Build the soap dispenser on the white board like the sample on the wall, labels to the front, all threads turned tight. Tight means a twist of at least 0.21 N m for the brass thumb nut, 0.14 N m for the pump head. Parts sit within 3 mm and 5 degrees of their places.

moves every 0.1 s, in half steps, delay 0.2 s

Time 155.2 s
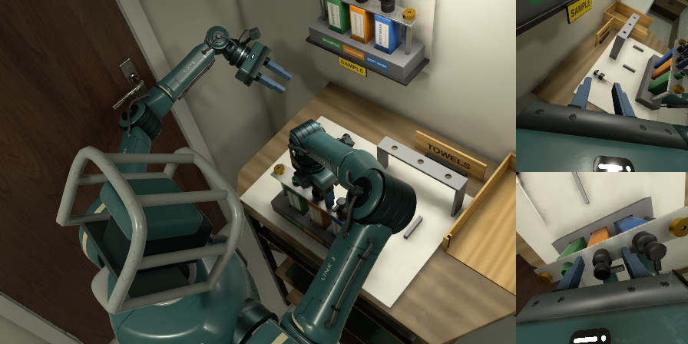C553 R481758415500600500568500426068e511671353 L466745497576557468462500408037e378721456

R498500500500390500500
R498500500500388502500
R500502500500388502500e515522499
R500502500500388500500
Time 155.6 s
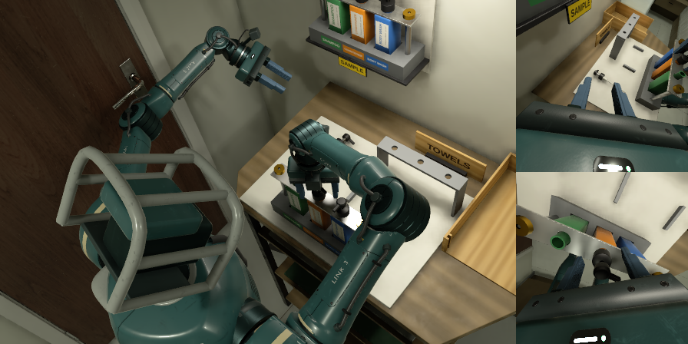C553 R481758415500600500600500500068e516678353 L466745497576557468462500408037e378721456

R500500500500386500500
R500500498500388502500
R500500500500392502460
R500502500500416500460
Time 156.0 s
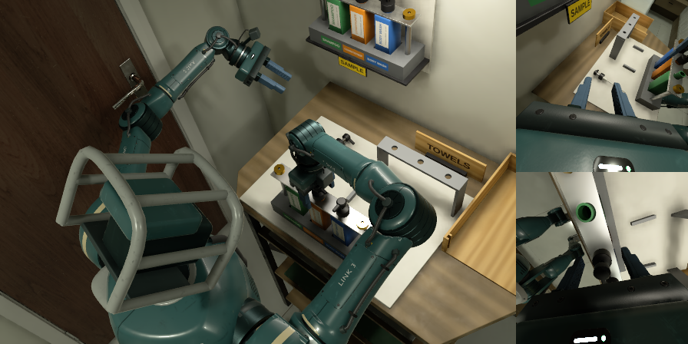C553 R481758415500600500566500575068e519683353 L466745497576557468462500408037e378721456

R500502500500446500460
R500500500500490500468e498496500
R500500500500532500500e494486499
R500498500500572500500
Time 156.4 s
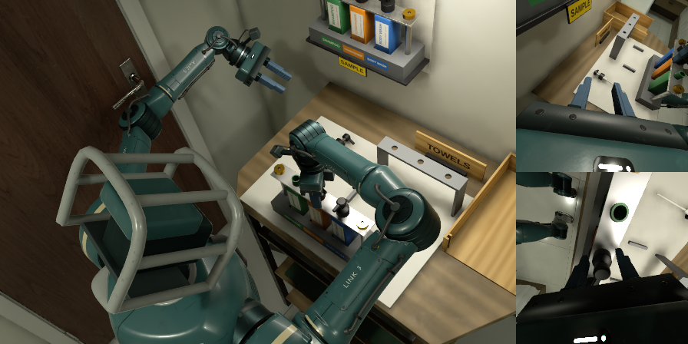C553 R481758415500600500520500598044e521687353 L466745497576557468462500408037e378721456

R500500500500598500500
R500500500500610500500
R500500500500610498491
R500500500500612498500e483472502
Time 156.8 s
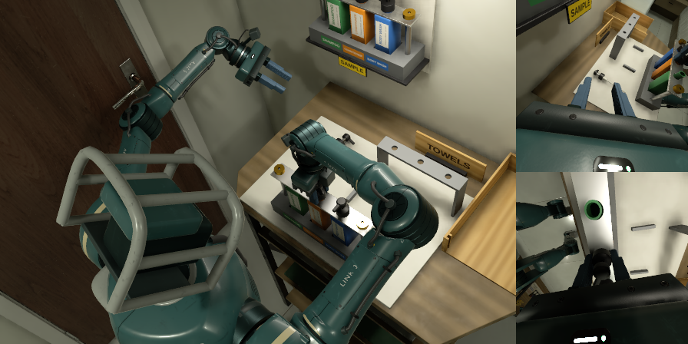C553 R481758415499600500570500572031e520684353 L466745497576557468462500408037e378721456

R500500500500612498500
R502498500500614498500
R502498500500612498500e477470501
R502498500500612498500
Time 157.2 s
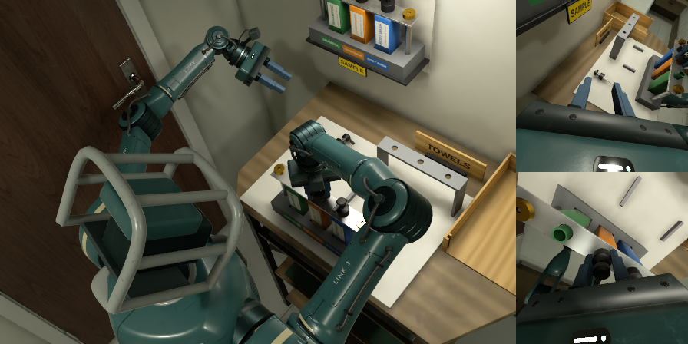C553 R481758414499600500600501497031e517679353 L466745497576557468462500408037e378721456

R502498500500612498500
R502498500499612498500
R502498500499610498500
R502498500499614498500e464466504
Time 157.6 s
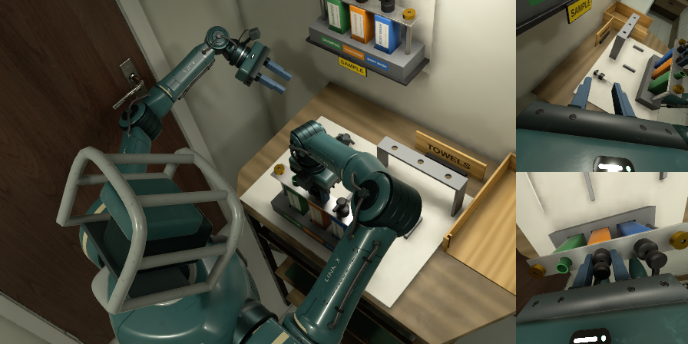C553 R481758415499600500565501424031e513673353 L466745497576557468462500408037e378721456

R502498500499614498500
R502498500499612498500
R502498500500606498500
R500496498500584498500
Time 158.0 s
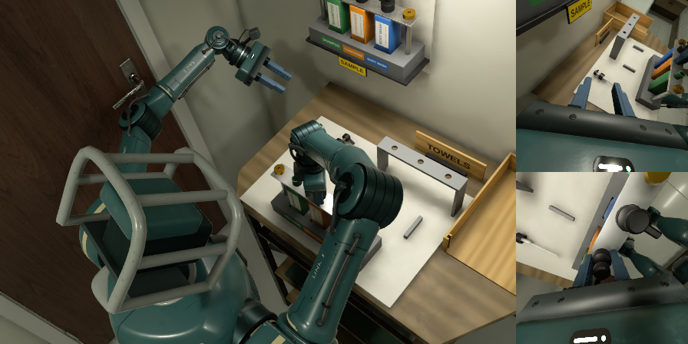C553 R481759415499600500486500401031e506667354 L466745497576557468462500408037e378721456

R500496498500558498500
R500496500500532500500
hold
hold
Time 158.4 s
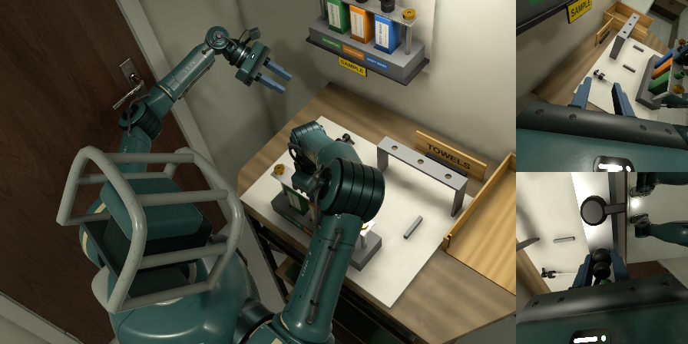C553 R481759415499600500437500423031e500663354 L466745497576557468462500408037e378721456

hold
hold
R500494500
R500492500
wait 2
R500492500500486500537
R500490500500468500500
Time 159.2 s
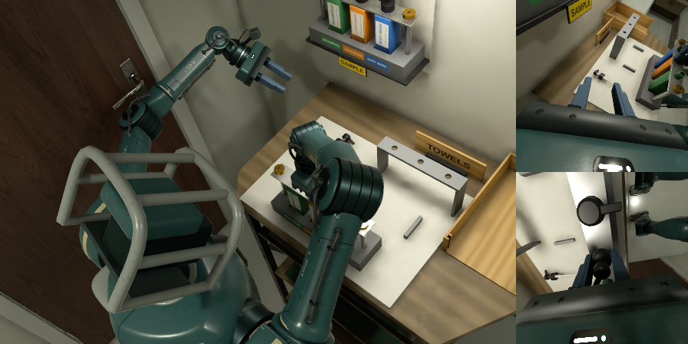C553 R481759415499600500435500424031e499663354 L466745497576557468462500408037e378721456

R500494498498436500500
R500500498498406500500
R500502498500390500500
R500502498500388500500
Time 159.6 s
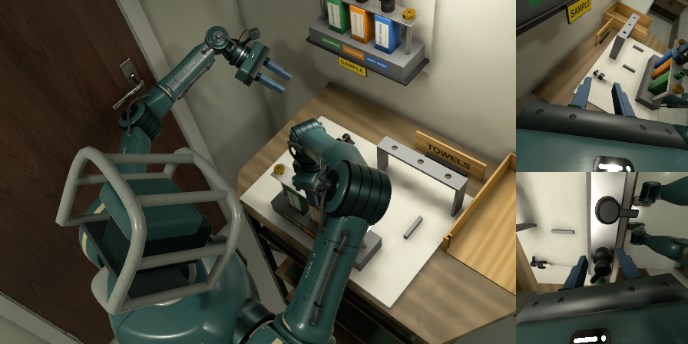C553 R481757415500600500465500406058e502664354 L466745497576557468462500408037e378721456

R498502500500388500500
R498502500500390500500
R500502500500388500500
R500500500500388502500
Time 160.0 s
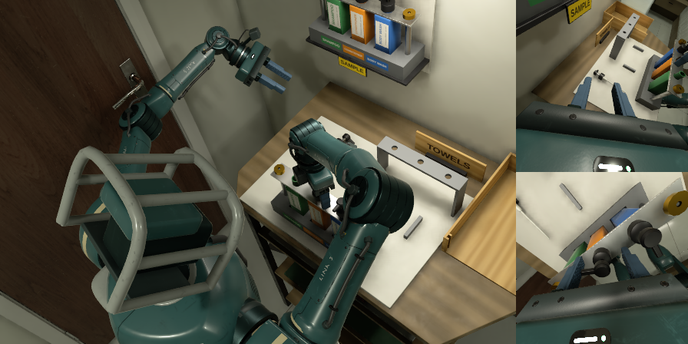C553 R481757415500600500546500411068e510670353 L466745497576557468462500408037e378721456

R500500500500388502500e518524500
R500502500500388500500
R498500500500388500500
R500500498500388500500
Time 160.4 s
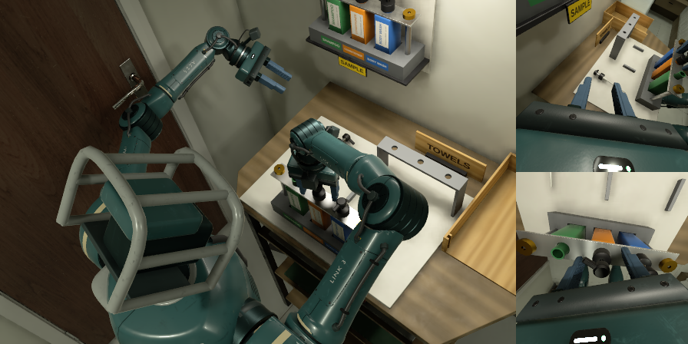C553 R481757415500600500596500474068e515676353 L466745497576557468462500408037e378721456

R500500500500388500500
R500502500500388502500
R500502500500388502500e510520500
R500500500500388500500
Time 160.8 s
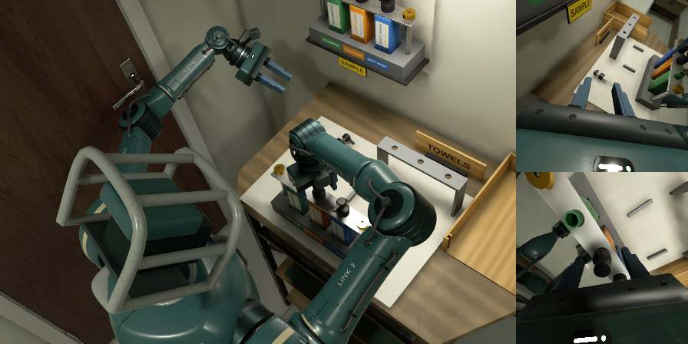C553 R481757415500600500584500554068e519682353 L466745497576557468462500408037e378721456

R498500500500388500500
R498500500500388502500
R500500500500388502500
R502500500500388500500
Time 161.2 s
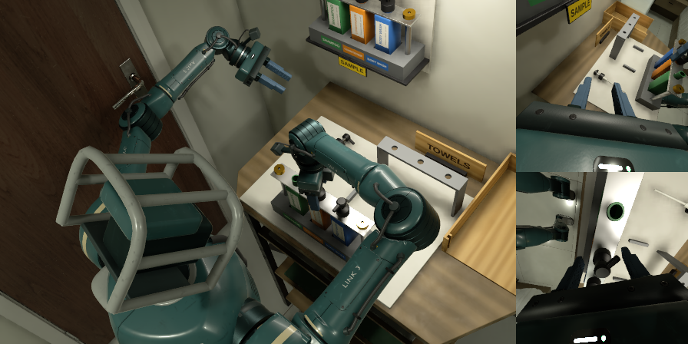C553 R481757415500600500517500599068e521686353 L466745497576557468462500408037e378721456

R500500500500388500500e504512501
R498500500500388502500
R500500500500388502500
R500502500500388500500
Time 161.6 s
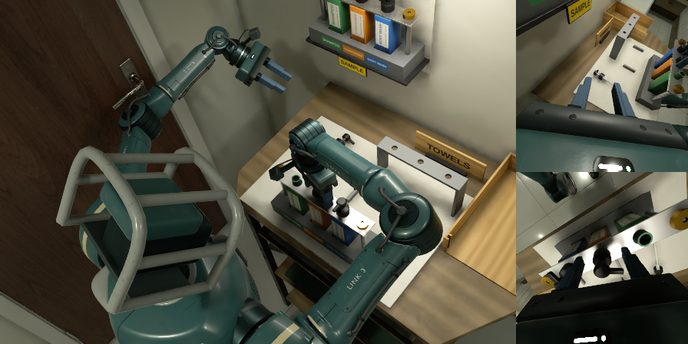C553 R481757415500600500438500578068e523691353 L466745497576557468462500408037e378721456

R500502500500388500500
R500500500500394502460e502508500
R500500500500422502460
R500500500500456500460
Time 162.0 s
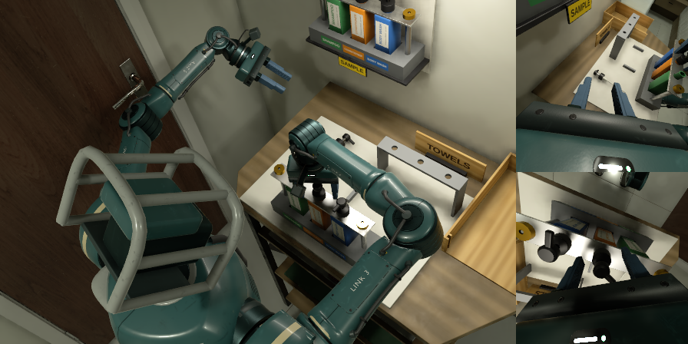C553 R481757415500600500400500507068e524695353 L466745497576557468462500408037e378721456

R500500500500500500467
R500500500500540500500
R500500500500576498500
R500500500500600498500
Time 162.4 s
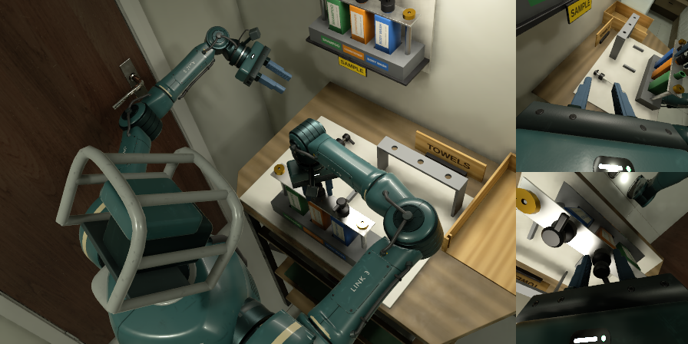C553 R481757415500600500401499487036e524695353 L466745497576557468462500408037e378721456

R500500500500608498500
R502500500500612498492e494480499
R502500500500614498500
R502500499499614498500
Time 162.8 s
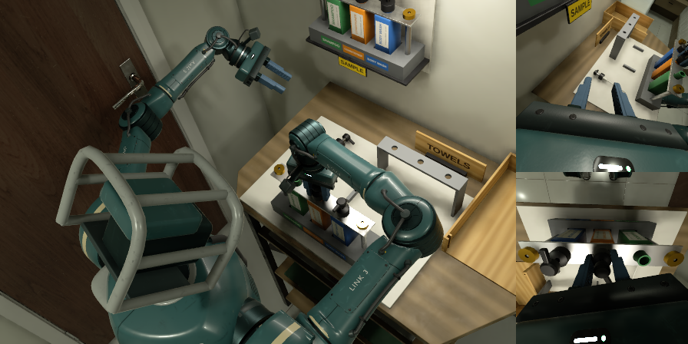C553 R481757415499600500417499556031e523694353 L466745497576557468462500408037e378721456

R500500498499612498500
R500500498499612498500e489476502
R500500498499612498500
R502498499498612500500
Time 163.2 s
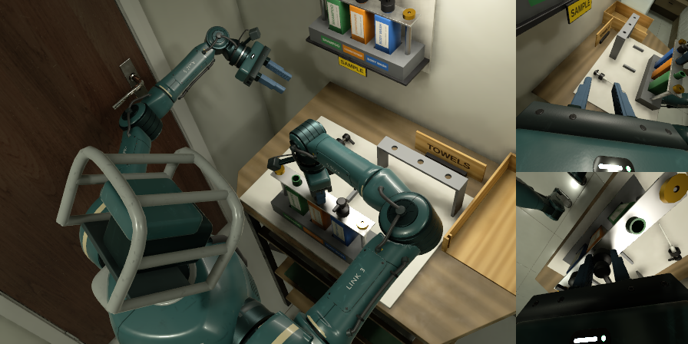C553 R481757415499600501487499599031e522690353 L466745497576557468462500408037e378721456

R502498500498612500500
R500498500500614500500e487474501
R500498500500612498500
R500498500500612498500
